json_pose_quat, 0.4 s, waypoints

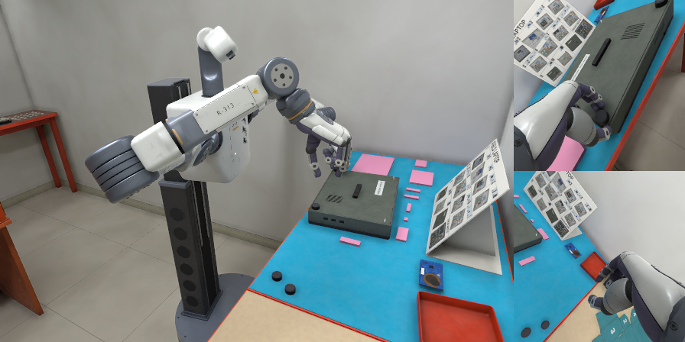R 460 -340 336, 0 0 -100, 98 18 0, 15, tips 15 25 125, 15 68 125, 6 43 74, -10 41 66, -22 39 60. L 436 286 68, 0 0 -100, -74 67 0, 36, tips 15 -21 124, 24 -72 125, 7 -73 125, -10 -40 66, -21 -39 59. Base. Camera 520 -978 628, -30 86 -41, 95 30 -5
{"right": {"position": [0.460, -0.340, 0.336], "rotation": [0.000, -0.641, -0.767, 0.000], "gripper": 0.015, "thumb": [0.015, 0.025, 0.125], "index": [0.015, 0.068, 0.125], "middle": [0.006, 0.043, 0.074], "ring": [-0.010, 0.041, 0.066], "little": [-0.022, 0.039, 0.060]}, "left": {"position": [0.436, 0.286, 0.068], "rotation": [0.001, -0.406, 0.914, 0.001], "gripper": 0.036, "thumb": [0.015, -0.021, 0.124], "index": [0.024, -0.072, 0.125], "middle": [0.007, -0.073, 0.125], "ring": [-0.010, -0.040, 0.066], "little": [-0.021, -0.039, 0.059]}, "base": [0.000, 0.000, 0.000]}

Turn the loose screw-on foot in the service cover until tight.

{"right": {"position": [0.460, -0.340, 0.337], "thumb": [0.015, 0.026, 0.125], "middle": [0.006, 0.043, 0.075], "little": [-0.021, 0.039, 0.060]}, "left": {"rotation": [0.000, -0.678, 0.735, 0.002], "ring": [-0.010, -0.040, 0.065], "little": [-0.021, -0.039, 0.060]}}
